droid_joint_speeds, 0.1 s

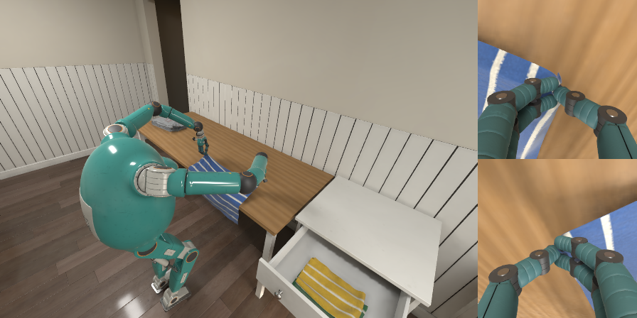R joints 75 54 -71 70 89 -63 -131, 609 -246 885, 24 19 -95, -93 33 -17, 0, tips 0 -5 144, 12 5 146, -12 3 145. L joints 100 55 -113 79 -77 49 56, 584 267 887, 23 -1 -97, 93 28 21, 0, tips 0 5 143, 12 -7 145, -12 -7 145. Torso joints 488. Base. Camera -207 -841 1666, 62 59 -52, 71 -71 5

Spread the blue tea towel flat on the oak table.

[0.00, -0.02, 0.00, -0.04, 0.01, 0.00, -0.02, 1.00, 0.000, 0.000, 0.000, 0.000, 0.000, 0.000, 0.000, 0.000, 0.000, -0.02, -0.02, 0.01, -0.04, 0.02, 0.01, -0.03, 1.00, 0.000, 0.000, 0.000, 0.000, 0.000, 0.000, 0.000, 0.000, 0.000, 0.000, 0.275, 0.000, -0.01]
